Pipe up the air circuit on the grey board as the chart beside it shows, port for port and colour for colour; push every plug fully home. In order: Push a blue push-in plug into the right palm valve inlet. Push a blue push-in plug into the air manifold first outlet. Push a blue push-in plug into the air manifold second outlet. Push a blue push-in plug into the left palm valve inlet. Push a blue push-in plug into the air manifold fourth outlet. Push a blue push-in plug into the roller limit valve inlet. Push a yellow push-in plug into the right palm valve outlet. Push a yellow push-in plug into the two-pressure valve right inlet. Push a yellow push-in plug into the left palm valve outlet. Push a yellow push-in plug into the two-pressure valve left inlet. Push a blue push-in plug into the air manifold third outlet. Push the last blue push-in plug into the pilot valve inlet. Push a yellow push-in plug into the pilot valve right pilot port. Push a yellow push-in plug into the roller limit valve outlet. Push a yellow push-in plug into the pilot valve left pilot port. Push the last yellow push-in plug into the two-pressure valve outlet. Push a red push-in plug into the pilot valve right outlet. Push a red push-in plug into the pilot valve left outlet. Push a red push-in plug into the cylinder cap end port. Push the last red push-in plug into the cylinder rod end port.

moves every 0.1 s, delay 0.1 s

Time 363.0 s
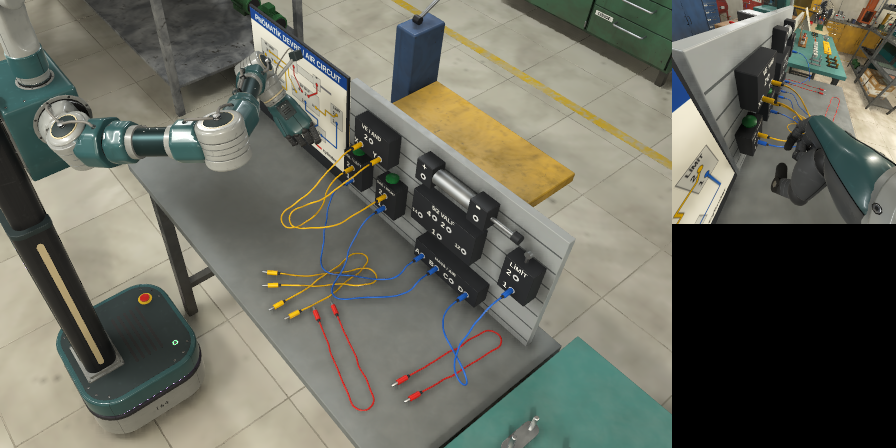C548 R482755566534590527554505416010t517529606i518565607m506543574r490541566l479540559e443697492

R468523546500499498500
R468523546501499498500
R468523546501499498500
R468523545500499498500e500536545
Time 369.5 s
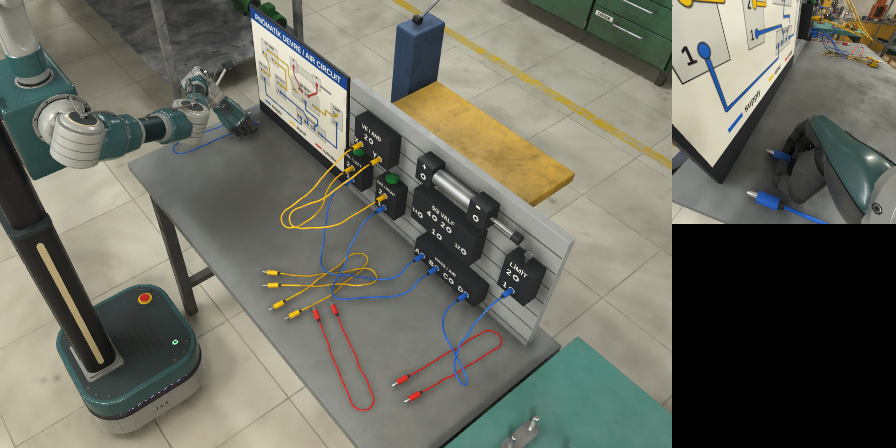C548 R433814647543585531559500419001t518534606i518558608m507543574r490541566l478539560e403752575

R499503499t500504498i501495498m500500498r500500498l501501498
Rt500507496i501493496m500500497r500500497
R499503499i501493497m500500497l501500497
Rt500507497m500500497r500500497l500500498
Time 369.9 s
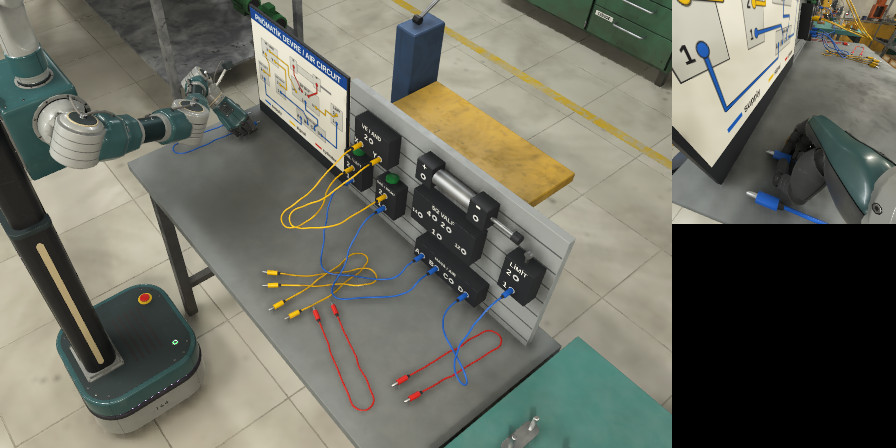C548 R433814647543585531559500419000t518535605i519557607m507543572r490541564l479540558e402752575

Rm500500497r500500497l500500498
R499502499t501512494i502489494m500500497r500500497l500500498
R499500499t502518490i504484490m500500497r500500497l501501498
R499496499i504483489m500500497l501501498
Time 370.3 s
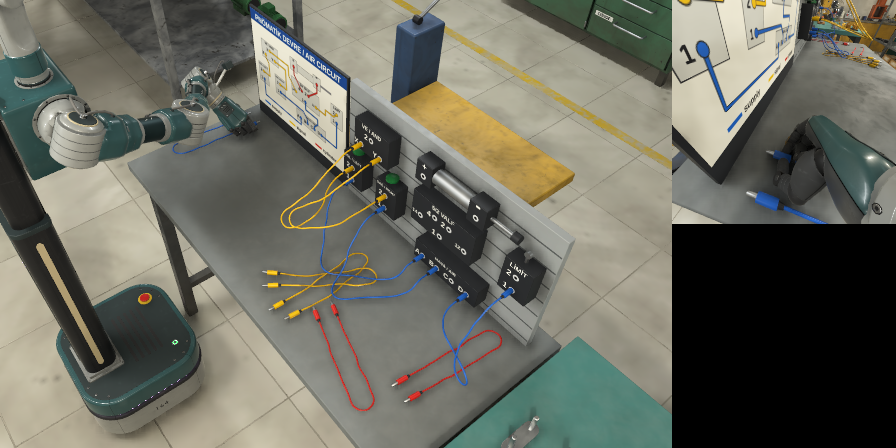C548 R433814647543585531559500419000t518535605i519557607m507543568r490540561l479540555e402752575

R499489499t502519489m500500497r500501497l500501498
R502482495t502517491i504484490m500500497l500500498
R505477488t501512494i502488493r500501497l500500498
R510477479501499500500t501508496i502491495m500501498l500501498
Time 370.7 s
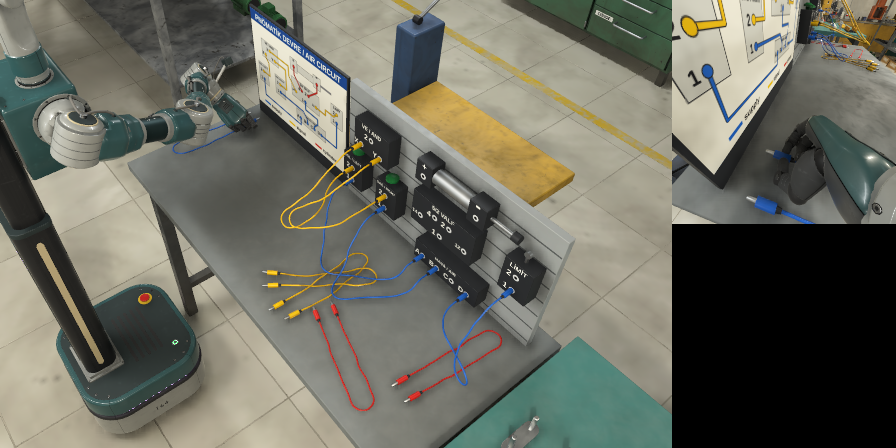C548 R434809646543585531559500419000t518536606i519557608m507543564r490541558l479541552e405751573

R514478470501499501500t501509495i501490494r499501499
R519481461501500502500t502512493i498488493m500502499e540494462
R522484454502500502500t502514492i500487492r500502499e540494455
R524486449t503515491i501485490e537496449
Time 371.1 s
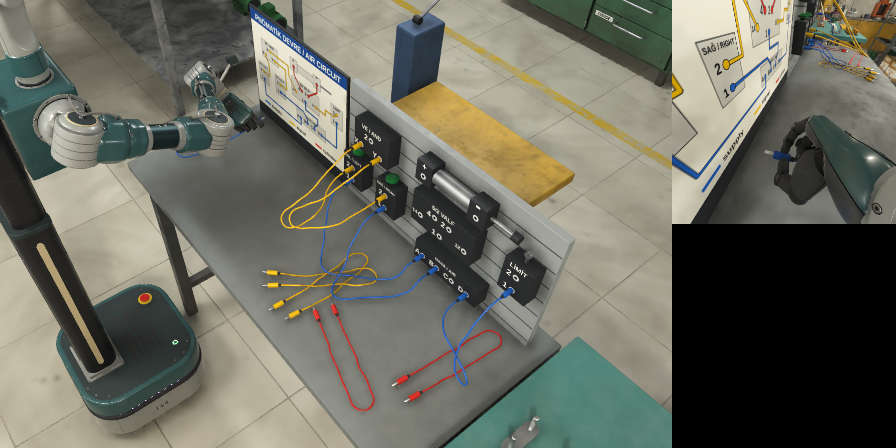C548 R440800632541585533560503420000t517536606i520557608m507545562r490542556l478542551e420750561

R524487448501500502500t503517490i502484489r500501500e532496447
R523487449502499502500t504519488i503482487e528494446
R523487449502499502500e524491445
R523488449501500502500e520489445
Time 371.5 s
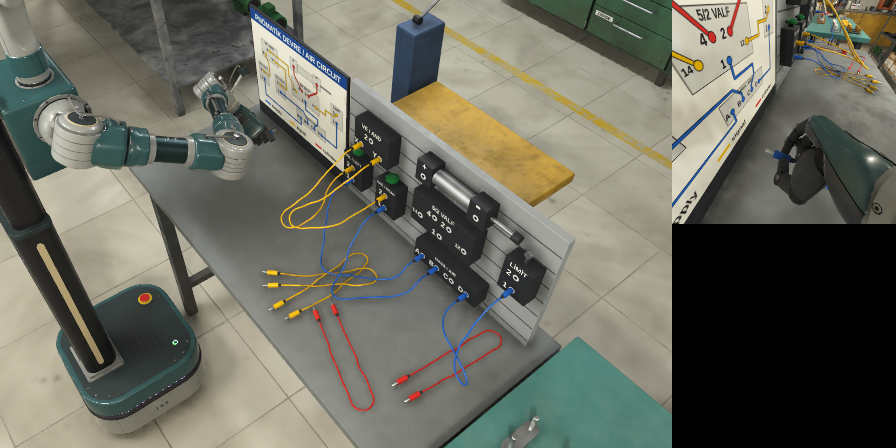C548 R452794608538585537561507421000t518536606i519557608m507546562r490543556l478542551e437747532

R524487450501500502500e515488445
R524487450502500502500t502514492i503486491r500500499e511487443
R524487449t501510495i502490494m500500499l500501499e507485442
R523487449502500501500t501508496i502491495e503484442
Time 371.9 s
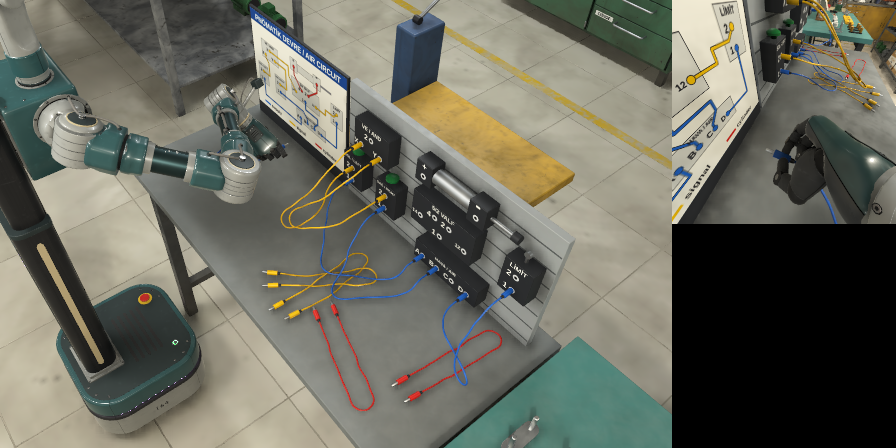C548 R461790589536585539560511421000t518536606i519557608m507546562r490543556l478542551e441743514

R523486450502499502500e499481442
R523487450m500500501l500500501
R523486450501500502500
R520488455501500502500
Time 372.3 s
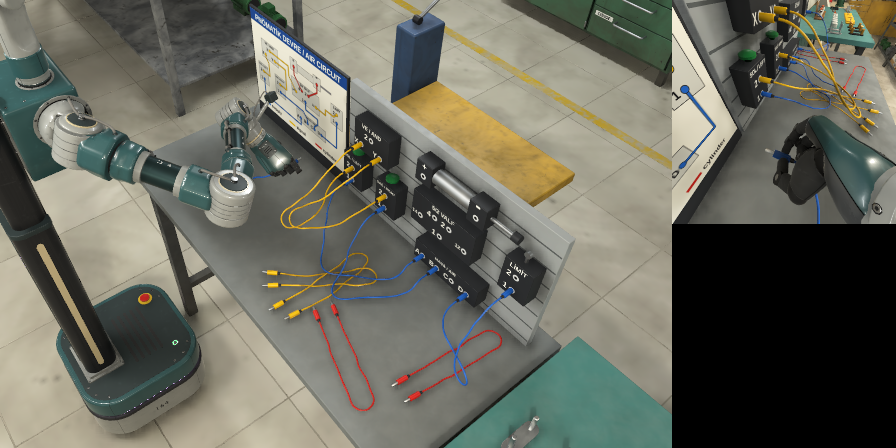C548 R471784568534585541561514422000t518536606i519557608m507546562r490543555l478543550e441735490

R517490463502500501500
R512493473501500501500
R507495482
R503497491
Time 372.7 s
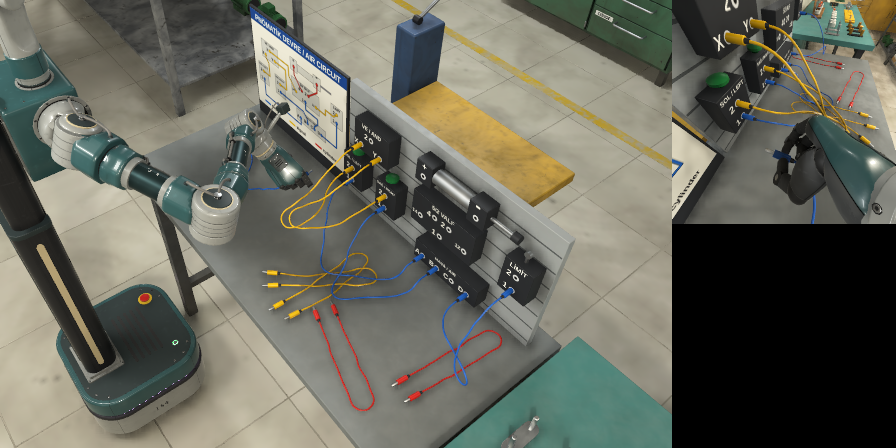C548 R478781554532585543561517422000t518536606i519557608m507546562r490543555l478543551e436729473

R500499497500500500500
hold
hold
hold
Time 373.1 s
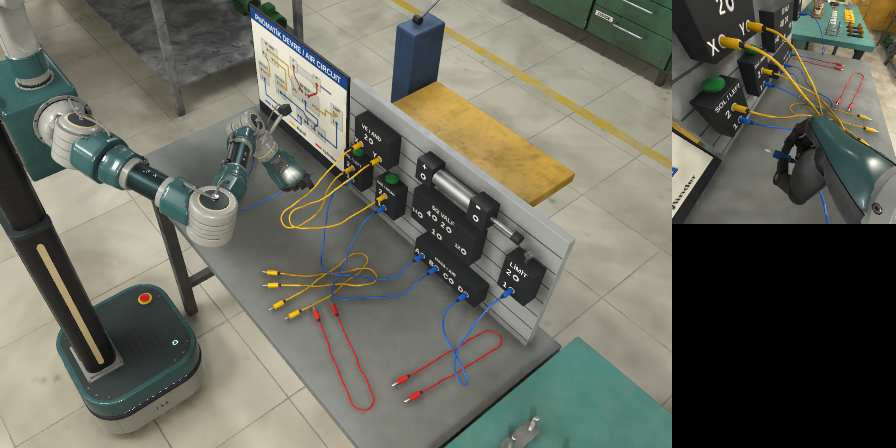C548 R478780552532585543561517422000t518536606i519557608m507546562r490543555l478543551e435729471

hold
hold
R498499501
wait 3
B500499500
B499495500
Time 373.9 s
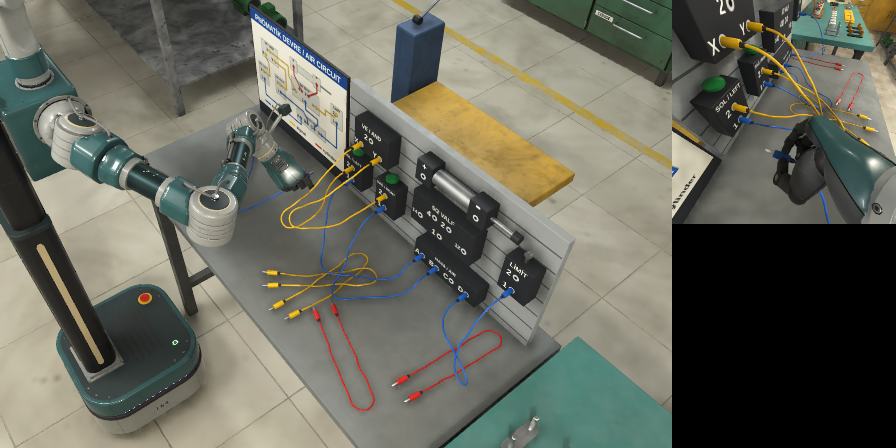C548 R478780552532585543561517422000t518536606i519557608m507546562r490543555l478543551e435729471

B499489500
B498483500
B497478500
B496473500
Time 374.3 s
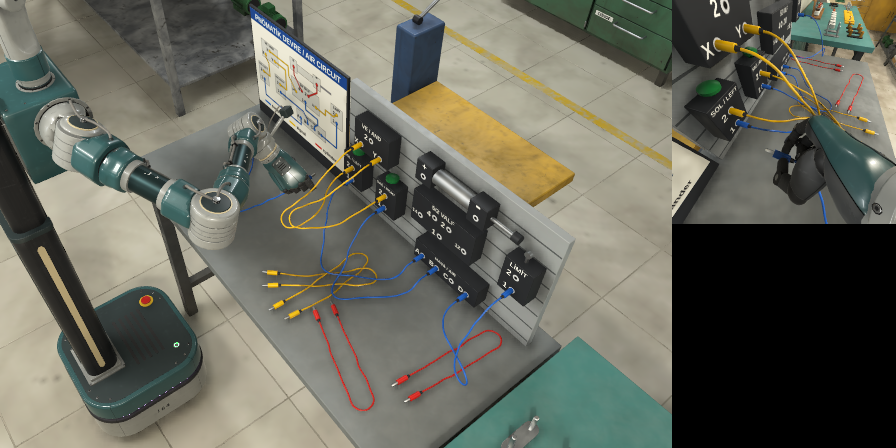C548 R480780549532585543561517422000t518536606i519557608m507546562r490543555l478543551e437729468

B496468500
B495464500
B495460500
B494456500
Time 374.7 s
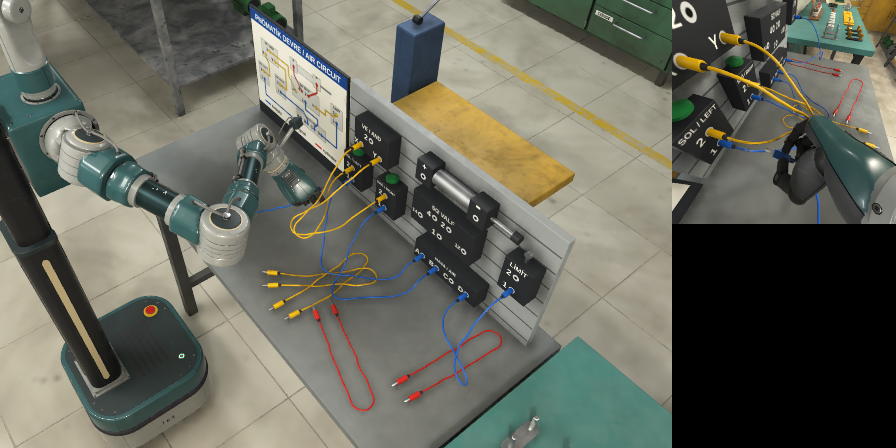C548 R487780538532585543561517422000t518536606i519557608m507546562r490543555l478543551e444729456

B494453500
B493451500
B493449500
B493447500
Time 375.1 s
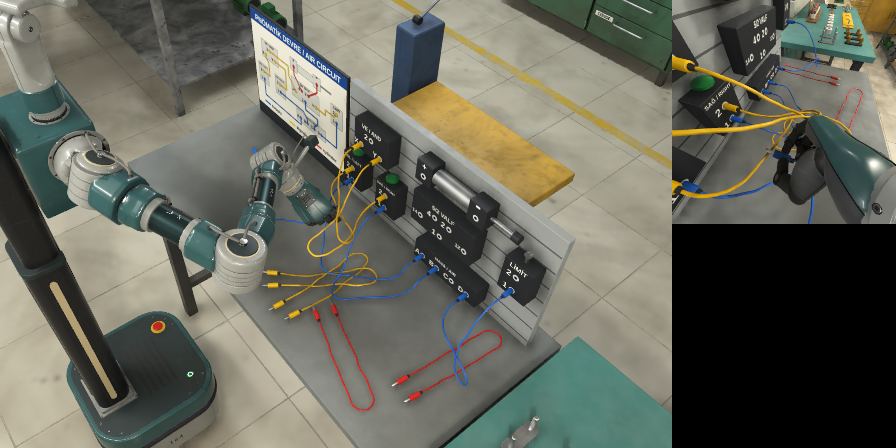C548 R497780521532585543561517422000t518536606i519557608m507546562r490543555l478543551e454729440

B493446500
B493446500
B493446500
B493446500
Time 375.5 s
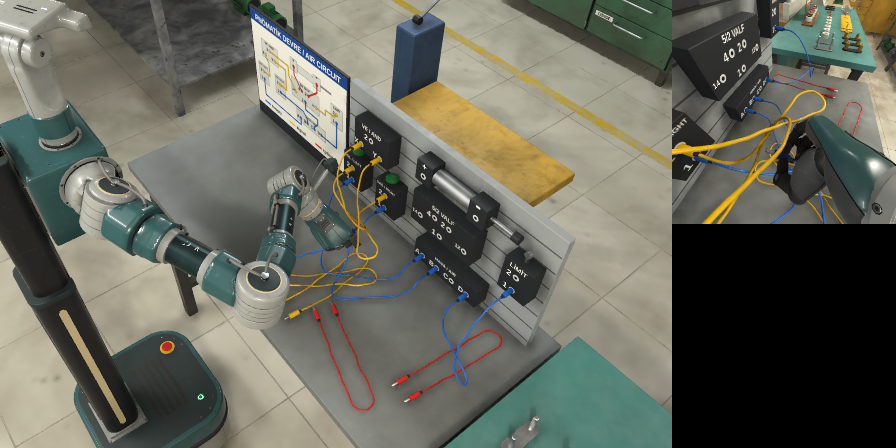C548 R508780501532585543561517422000t518536606i519557608m507546562r490543555l478543551e465729420

B493448500
B494450500
B494452500
B494455500
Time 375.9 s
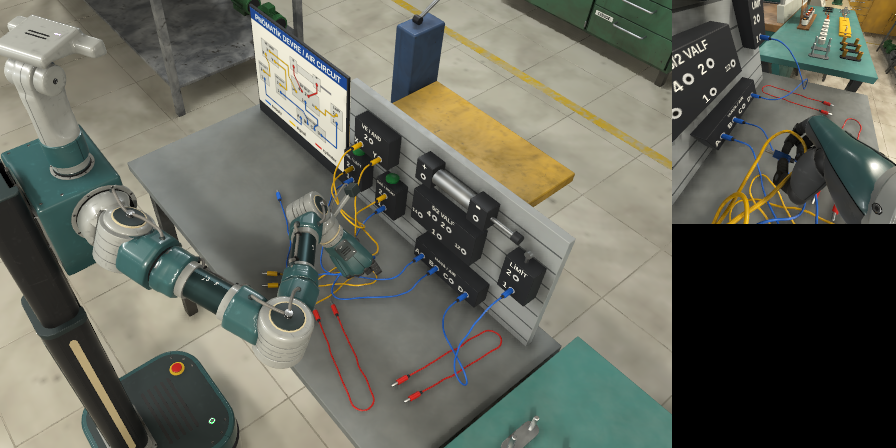C548 R519780482532585543561517422000t518536606i519557608m507546562r490543555l478543551e476729401

B495459500
B495462500
B496466500
B496471500
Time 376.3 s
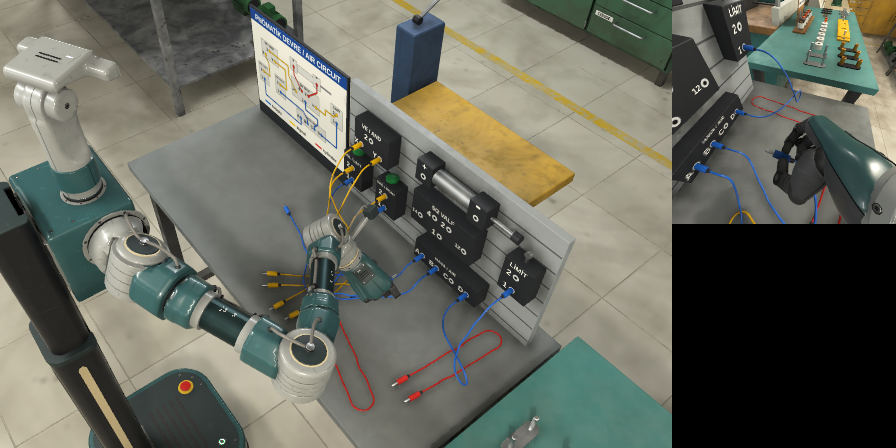C548 R528780467532585543561517422000t518536606i519557608m507546562r490543555l478543551e485729386

B497476500
B497481500
B498487500
B499493500
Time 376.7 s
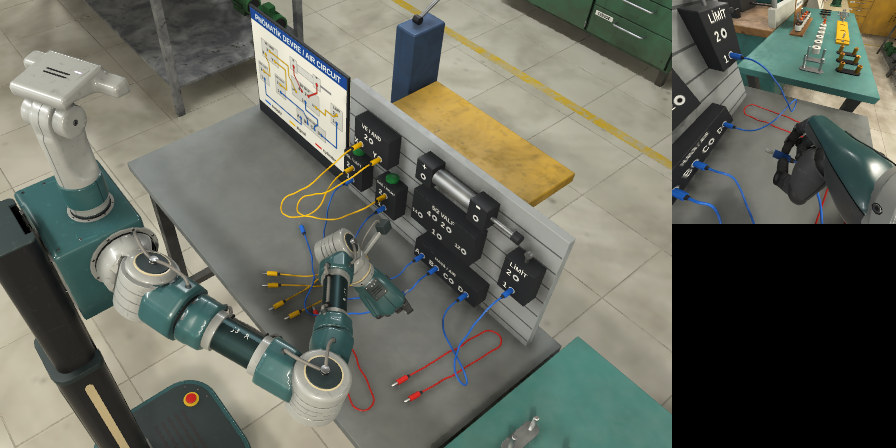C548 R534780457532585543561517422000t518536606i519557608m507546562r490543555l478543551e491729376

hold
hold
hold
hold
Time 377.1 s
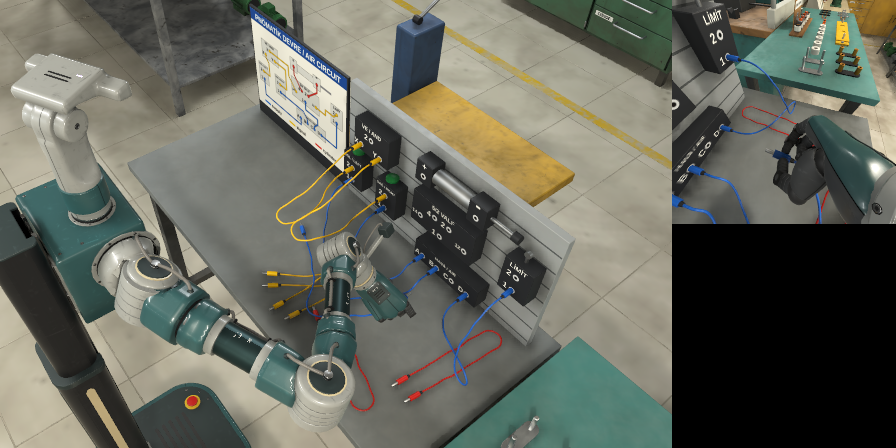C548 R535780456532585543561517422000t518536606i519557608m507546562r490543555l478543551e492729375

hold
hold
hold
hold
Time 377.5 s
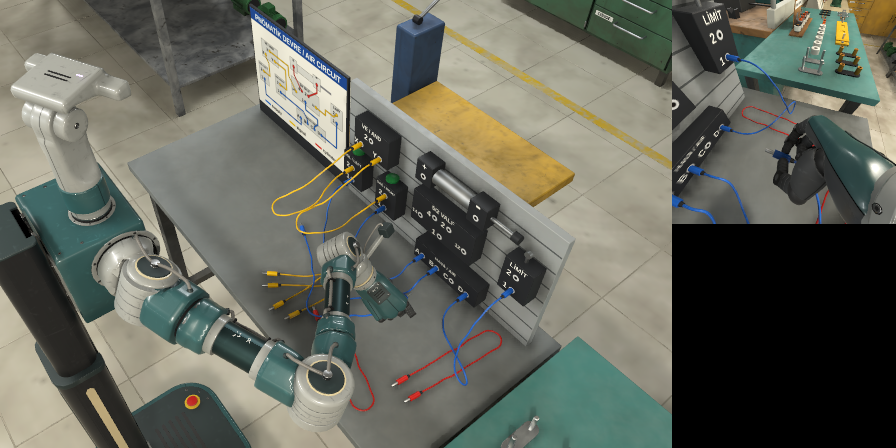C548 R535780456532585543561517422000t518536606i519557608m507546562r490543555l478543551e492729375

hold
R502502504
R507506508
R513512514500499500500
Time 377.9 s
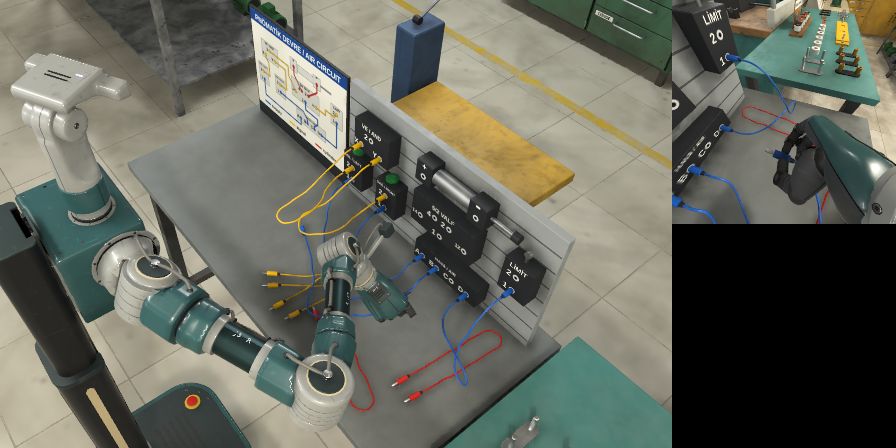C548 R535781456532585543561517422000t518536606i519557608m507546562r490543555l478543551e492729375

R518518519
R523524523
R525527525501499500500t501511494i502489493r500500501l501499500
R525527524t501513493i502487492
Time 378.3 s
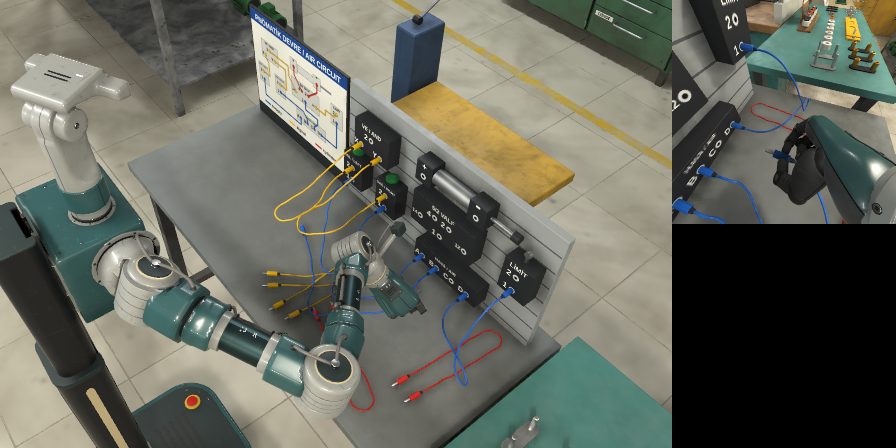C548 R545790465531585543561517423000t518536606i520557608m507546563r490543555l478542551e495735386

R524525522t501515492i500485491e506511529
R521518519500500499500t503517490i499484490
R518510516t504519488i502483488
R512505511t504520487i503482487
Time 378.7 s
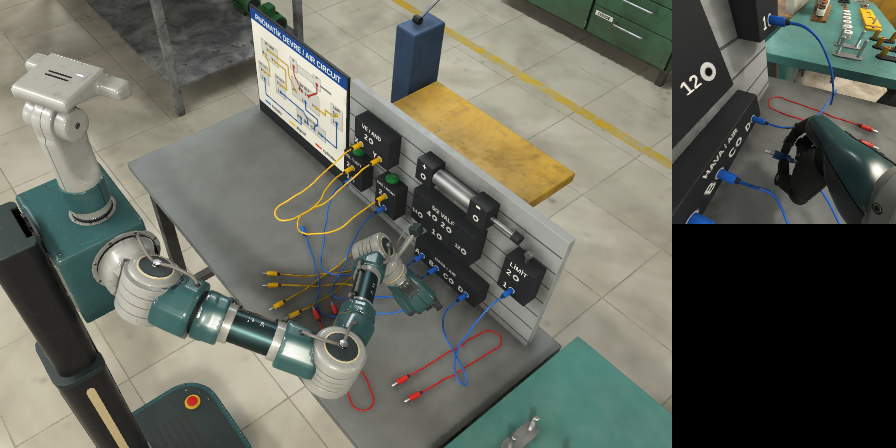C548 R554799473530585544562518423000t517536606i519556608m507546563r490543556l478542551e497739395

R507502507t503518489i504484489
R503500503t503513492i503487492m500500499r500500499l500501500
Rt502509496i502491495l500501499
hold
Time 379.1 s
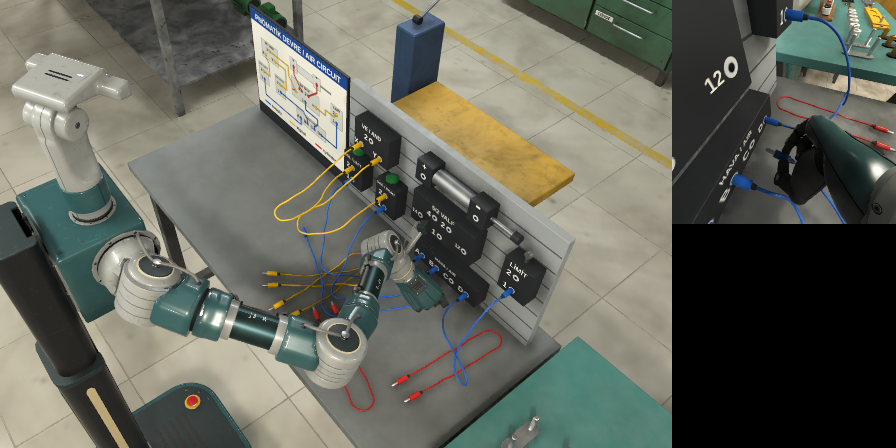C548 R558800477531584544562518423000t517536606i519556608m507546562r490543556l478542551e498740399

hold
Rt501509495m500500501l500500501
R499499501
R503499504498499503500
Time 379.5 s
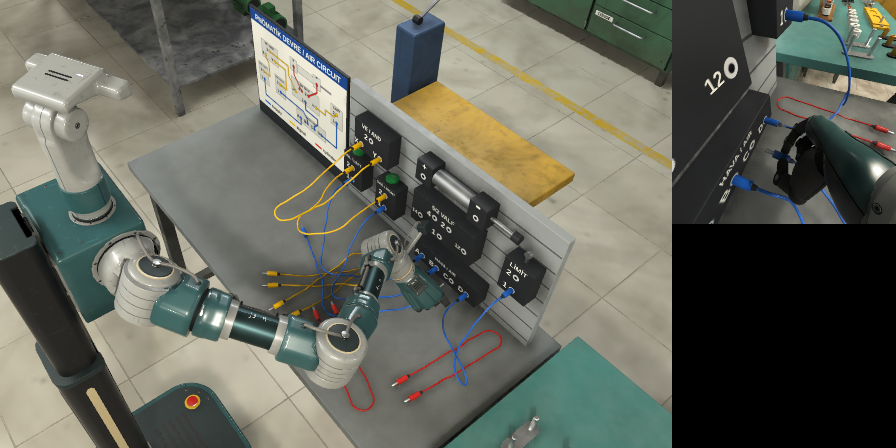C548 R558800476531584544562517423000t518536606i520556608m507546562r490543555l478542550e498740399

R508499507496499506500
R510499508495499506500
R509498508495499505500
R507498506497499503500
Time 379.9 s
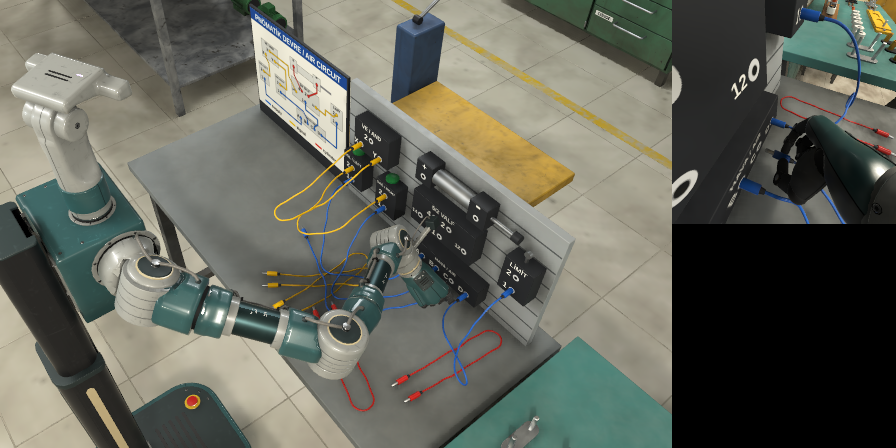C548 R561801479525588541562518423000t518536606i520556608m507546563r490543555l477542551e499740405

R504498504
Rt502511495i501490494
Rt503513493i501489492l501499500
R500499502t503515492i501487491
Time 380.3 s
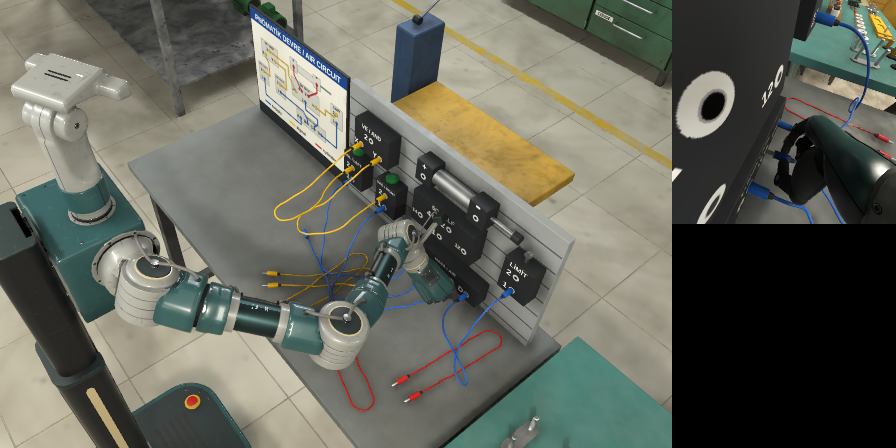C548 R563800480522590538562517423000t517536606i520556608m507546563r490543555l477542551e499739408

Rt504517490i501485489
Rt504518489i501483489
Rt505520487i503482487
R498498500500500500500
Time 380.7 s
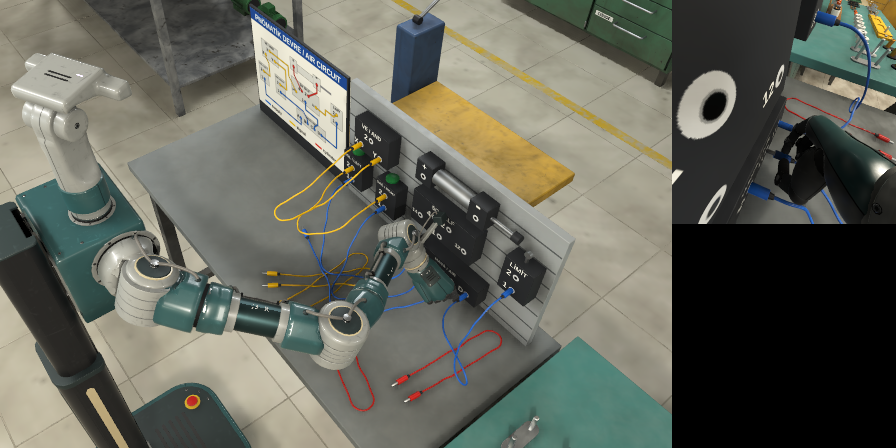C548 R563801480522590538562517423000t517536606i519556608m507546563r490543555l478542551e499739408

R495498497t504518489i504484489
R494497496t503517490
R495496497t502512493i502488493m500500499l500501499
R498497500t502509495i502492495
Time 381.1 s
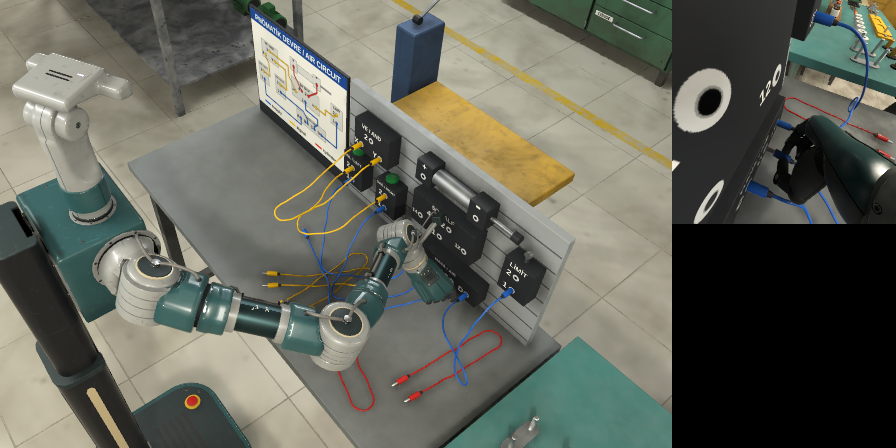C548 R562800480522590538562517424000t518536606i519556608m507546563r490543555l478542551e499739407

R501498502i501491495
R502499502i498491494l500500501
R501499502
R500499502
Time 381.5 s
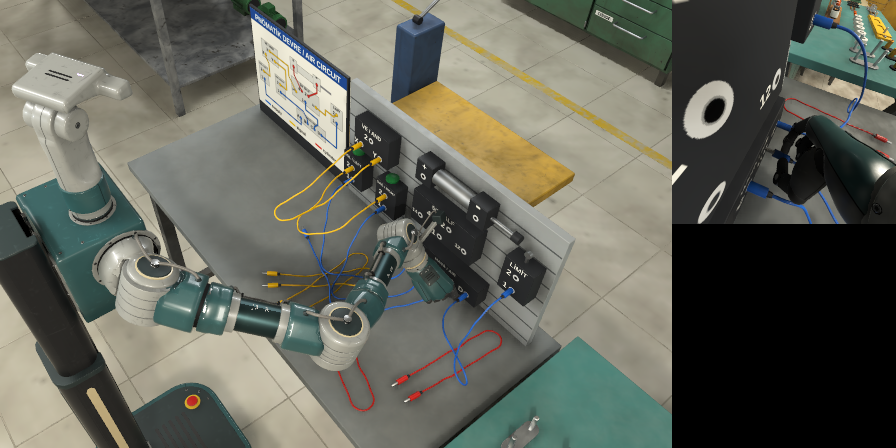C548 R563800480522590538562517423000t518536606i520556608m507546562r490543555l478542550e499739408

R500499501
Rt502511494i502490494m500500501
Rt502513493i503488493
Rt502515491i503486491
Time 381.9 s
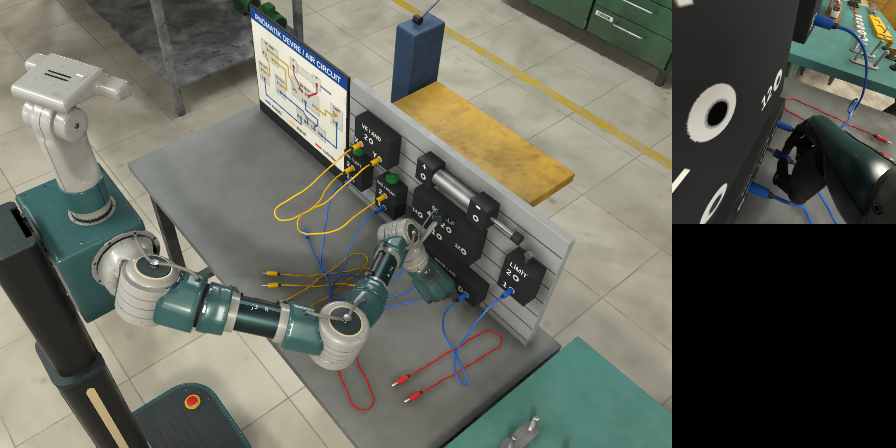C548 R563799480522590538562517423000t518536606i519556608m507546562r490543555l478542551e499739408

R498499500t503518489i504484489
R497499499t503520488i504482488
R496501498t503518489i504484489
R495504498t502513492i503487492m500500499l501500499
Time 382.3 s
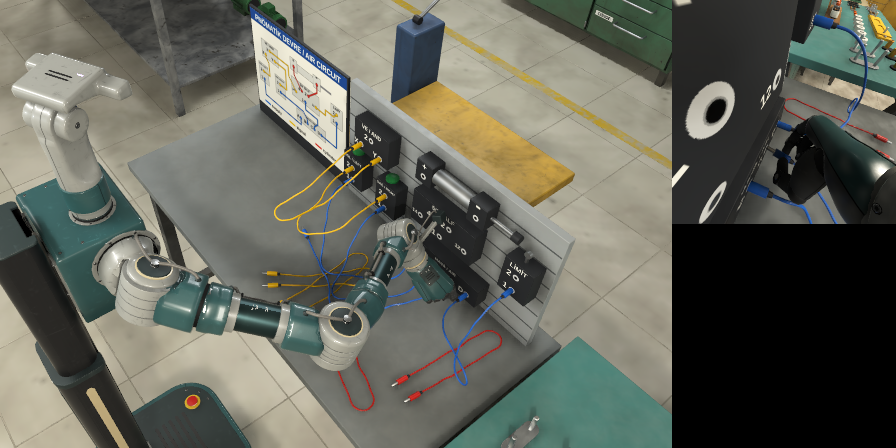C548 R562800480522590538562517423000t519536606i519556608m507546563r490543555l478542551e499739408

R497505500t501509495i502491495e500499501
R500503502
R501500503
R501499502m500500501l500500501
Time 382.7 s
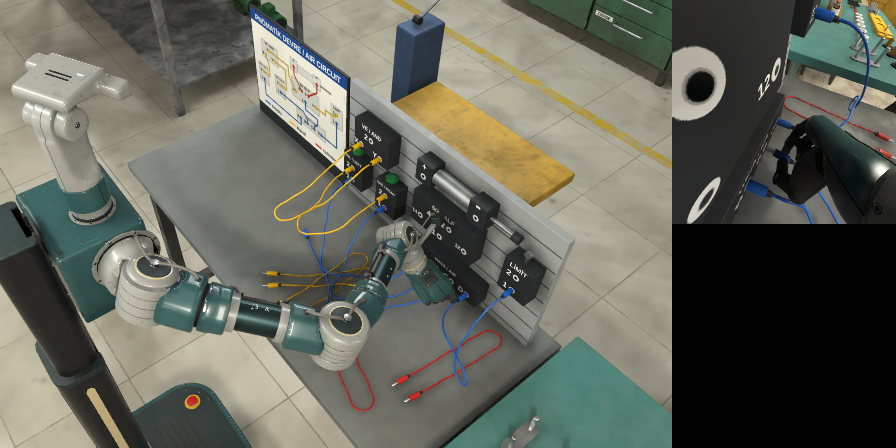C548 R562801480522590538562517423000t519536606i519556608m507546562r490543555l478542550e499739408

R500499502
R499499501
hold
R499499500
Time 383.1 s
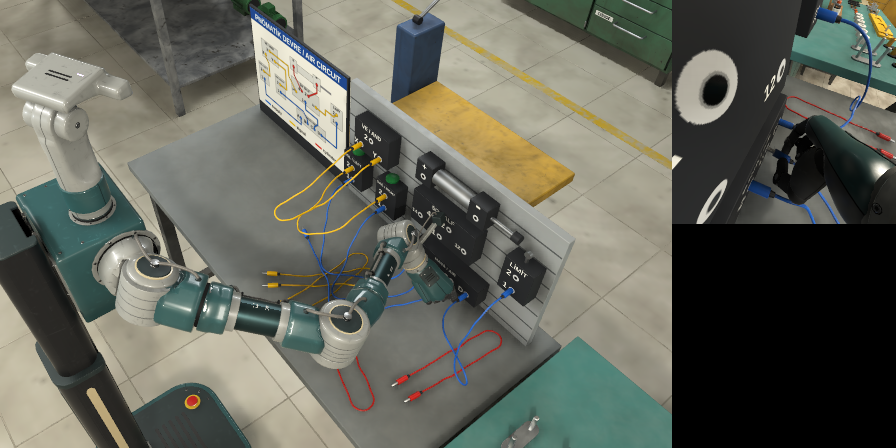C548 R563801480522590538562518423000t519536606i519556608m507546563r490543555l478542551e499739409

hold
Rt501511494i502489493
R500498500
R501496500
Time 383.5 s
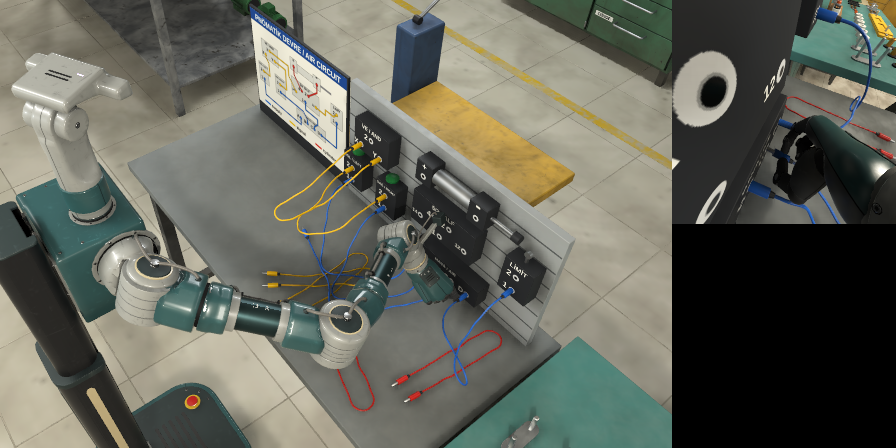C548 R563802480522590538562517423000t519536606i523557609m507546563r490543555l478542551e499739409

R501495502t501514492i498486489
R500495503t502516491i497483488
R500496503t504518489i499481486
R501498501500501499500t504515492i503486491m500500499l500500499
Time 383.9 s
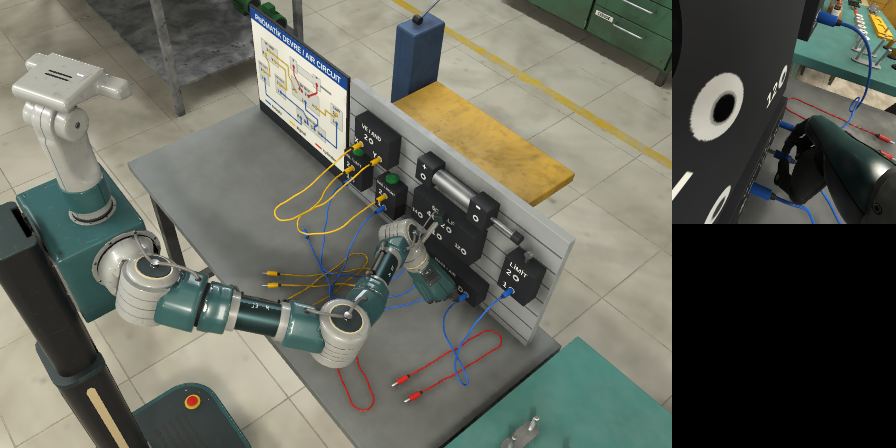C548 R563800480522590538562517423000t517536606i518556608m507546563r490543555l478542551e499739409

R501498501501502499500t503512493i502488492
R502498503501503498500t503515492i503486491l501500500
R503498504502503497500t504517489i503483488
R504498507503504497500t504519488i501480485m500500501
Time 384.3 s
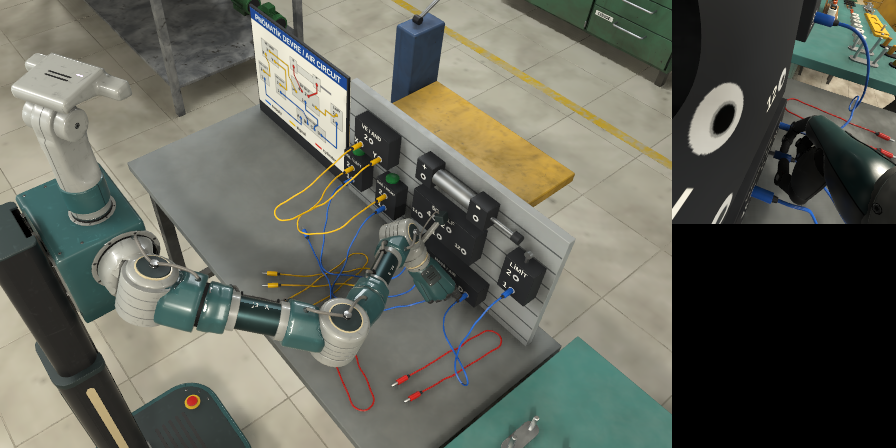C548 R564800480525589538560517422000t516536606i521557609m507546562r490543555l478542550e499739410

R505498507503505497500t506521486i504479484
R506499507502504497500t506524484i505478483
R508499508502502496500t507523484
R509499508t506523484
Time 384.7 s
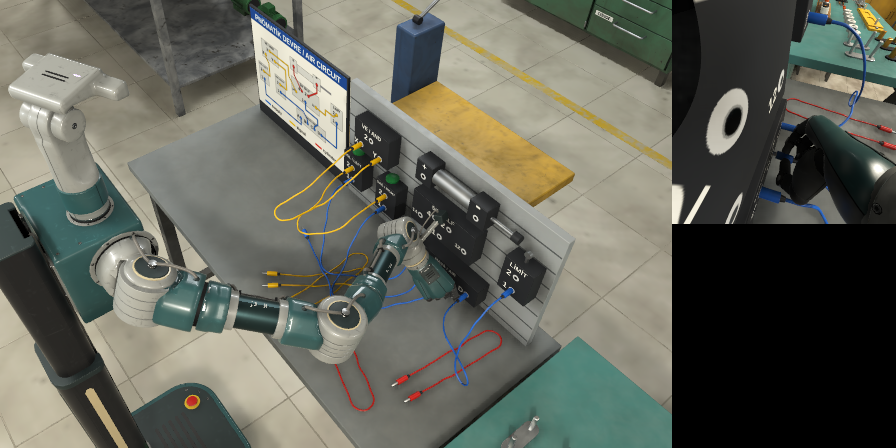C548 R565800482530587539556518419000t514537605i518557608m507546563r490543555l478542550e499740412

R509499508
hold
R508499507
hold
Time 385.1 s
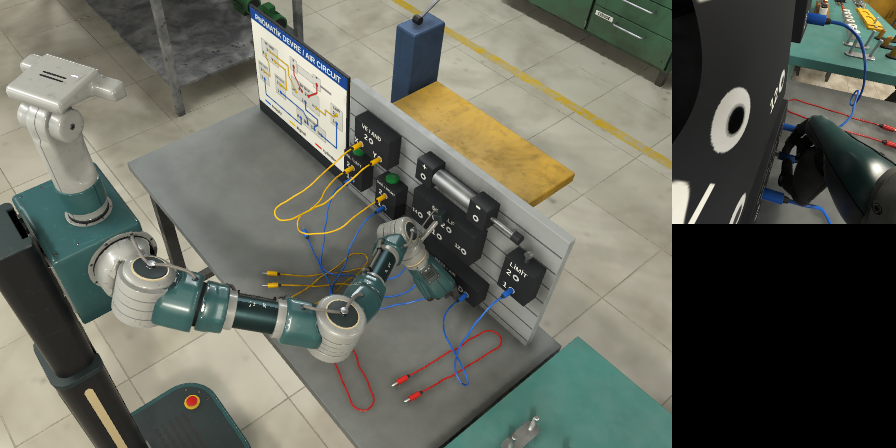C548 R566800482532586540555517419000t512537605i518557608m507546563r490543555l478542550e499741413

hold
R504498505
R501497504
R501496504
R501495505
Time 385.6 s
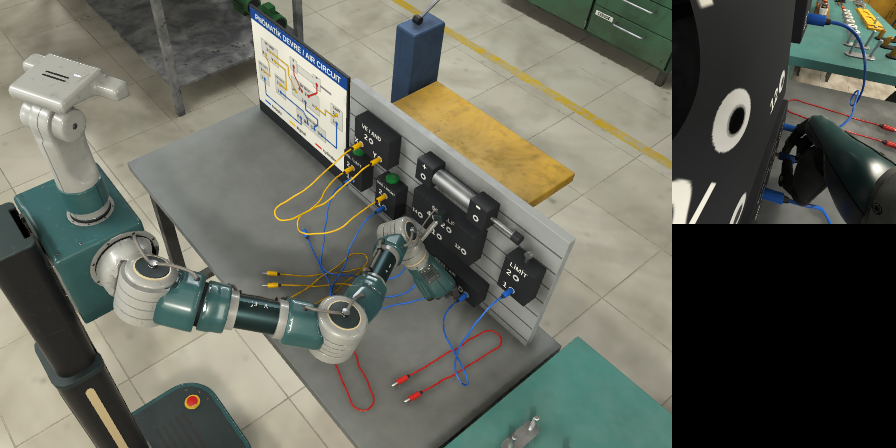C548 R566800482532586540555517419000t512538605i518557609m507546563r490543555l478542550e499741412

R502495506
R504496508
R505496508
R506496509
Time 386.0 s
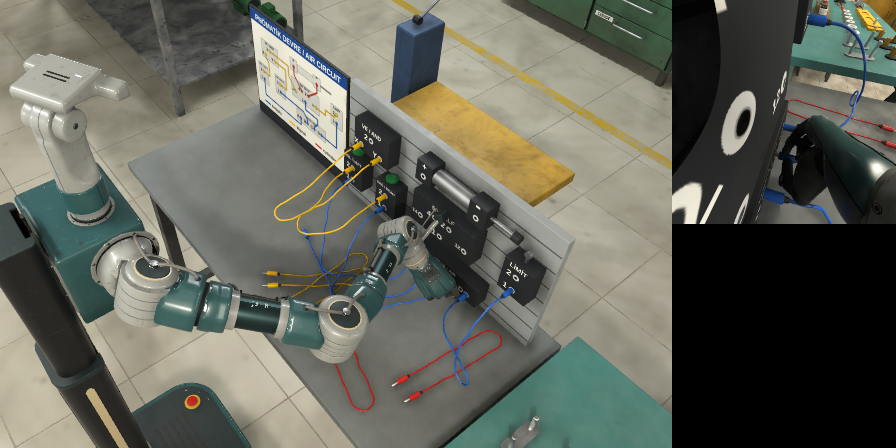C548 R566800482531586539555517418000t512538605i518557609m507546563r490543555l478542550e499741413

R506496509
hold
hold
hold
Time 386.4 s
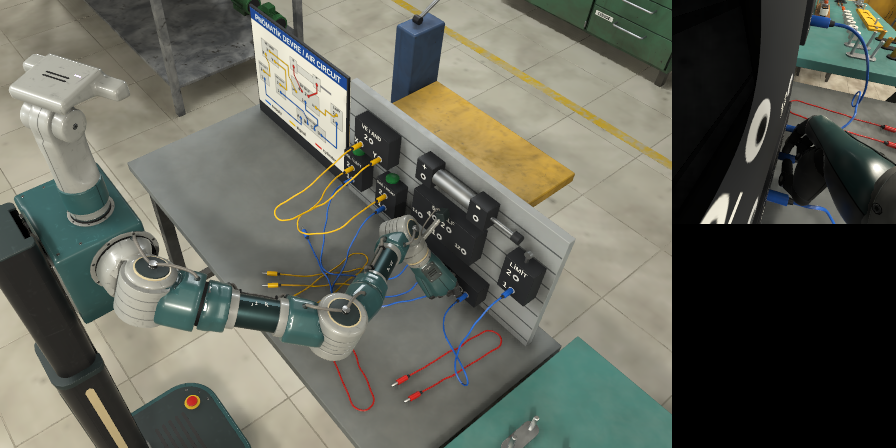C548 R567800483532586539555517418000t512538605i518557609m507546563r490543555l478542550e499741414

hold
hold
R501498503t505514492i503485490
R499499501500500500500t501502499i501497499
R499499500t500499500i500501500
